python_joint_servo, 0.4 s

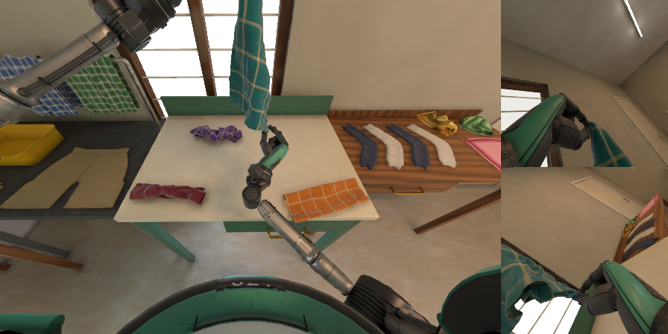R joints 10 7 -45 98 91 68 -2, 521 -55 1064, 95 25 20, 23 -97 10, 0, tips 16 41 124, 17 55 125, 7 45 63, -10 42 57, -22 42 51. L joints 80 49 -65 97 18 25 76, 530 16 1388, 33 -92 -20, -7 19 -98, 0, tips 16 -40 123, 16 -55 124, 7 -45 63, -10 -43 56, -22 -42 51. Torso joints 341. Base. Head 0 48. Camera 96 0 1393, 64 0 -77, 0 -100 0
right.servo_j([0.183, 0.121, -0.784, 1.715, 1.583, 1.185, -0.037])
right.gripper.move(0.000)
right.move_thumb(0.016, 0.041, 0.124)
right.move_index(0.017, 0.055, 0.125)
right.move_middle(0.007, 0.045, 0.063)
right.move_ring(-0.010, 0.042, 0.057)
right.move_little(-0.022, 0.042, 0.051)
left.servo_j([1.403, 0.855, -1.127, 1.695, 0.307, 0.428, 1.318])
left.gripper.move(0.000)
left.move_thumb(0.016, -0.040, 0.123)
left.move_index(0.016, -0.055, 0.124)
left.move_middle(0.007, -0.045, 0.063)
left.move_ring(-0.010, -0.043, 0.056)
left.move_little(-0.022, -0.042, 0.051)
torso.move(0.341)
base.move(0.000, 0.000, 0.000)
head.move(0.001, 0.839)

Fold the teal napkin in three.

right.servo_j([0.164, 0.127, -0.789, 1.740, 1.576, 1.191, -0.046])
right.gripper.move(0.004)
right.move_thumb(0.015, 0.032, 0.124)
right.move_index(0.015, 0.062, 0.126)
right.move_middle(0.007, 0.043, 0.073)
right.move_ring(-0.010, 0.040, 0.064)
right.move_little(-0.021, 0.039, 0.058)
left.move_thumb(0.016, -0.047, 0.121)
left.move_index(0.017, -0.047, 0.121)
left.move_little(-0.021, -0.041, 0.051)
